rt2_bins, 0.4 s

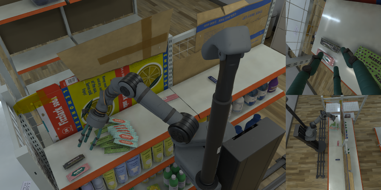R 509 497 94, -6 60 -80, 90 -31 -30, 60. Base. Camera -406 589 1227, 65 -33 -69, -51 -85 -7

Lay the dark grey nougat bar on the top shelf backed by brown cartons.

0 126 145 123 128 128 128 136 128 128 128
